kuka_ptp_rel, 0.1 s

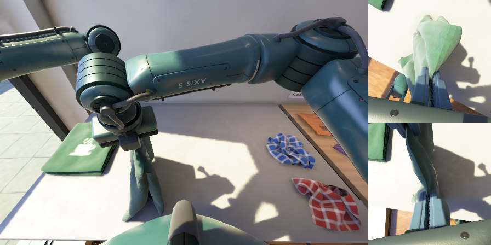R joints 107 -3 -89 103 -93 85 87, 349 122 1124, 32 11 -94, 34 -94 1, 4. L joints 106 42 -95 101 106 -92 -101, 449 165 1127, -3 -5 -100, 34 -94 3, 6. Torso joints 469. Base. Head 0 41. Camera 114 0 1405, 75 0 -66, 0 -100 0

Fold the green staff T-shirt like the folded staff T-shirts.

R: PTP_REL {A1 1.06, A2 0.07, A3 1.37, A4 -1.53, A5 1.35, A6 1.02, A7 -4.43}
R: GRIP(1.1)
L: PTP_REL {A1 1.38, A2 0.94, A3 0.56, A4 -0.76, A5 1.26, A6 -0.85, A7 1.33}
L: GRIP(0.0)
